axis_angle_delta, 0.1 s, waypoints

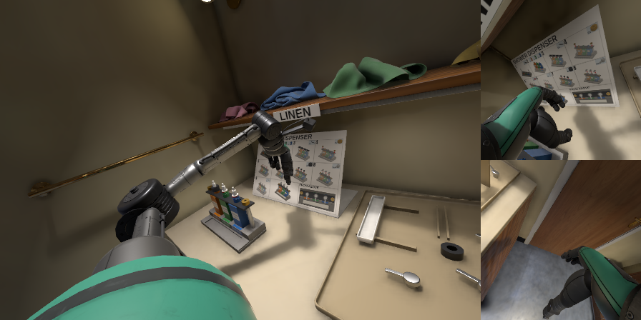R 448 -217 94, 0 0 -100, 100 1 0, 96, tips 15 -12 123, 21 106 124, 4 106 125, -13 107 122, -28 104 102. L 488 561 183, 0 -1 -100, -63 -77 1, 45, tips 15 -17 124, 24 -76 125, 6 -76 125, -10 -40 66, -22 -39 59. Base. Head 67 9. Camera 176 86 439, 32 91 -27, 88 -39 -27

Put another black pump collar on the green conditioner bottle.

right rotation: 0.03 0.07 -1.00 0.5
left position: 4.1 -7.8 -3.1; rotation: 0.08 -0.08 -0.99 2.1; gripper: 4.5; thumb: 0.0 0.1 0.0; index: 0.0 0.0 0.0; middle: 0.0 0.0 0.0; ring: 0.0 0.0 0.0; little: 0.1 -0.1 -0.1
base: 0.0 0.0 0.1
head: -0.7 0.5
